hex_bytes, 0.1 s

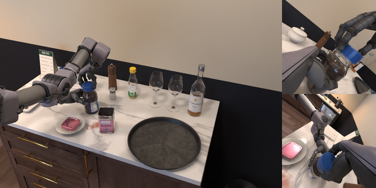R -262 723 1150, 9 100 -4, -89 10 44, 57, tips 14 15 124, 24 88 125, 5 88 125, -14 79 122, -35 79 110. L -266 812 1152, 93 23 -28, -29 1 -96, 67, tips 14 -7 124, 24 -90 125, 5 -88 125, -15 -89 122, -36 -86 109. Base. Camera 1803, 1 56 83, 100 -1 0

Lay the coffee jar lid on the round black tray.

8008008008008008008D780080080080080080080080080080080080080080080080080080080080080073E8008008008008008008008008008008008007F4803801800800800
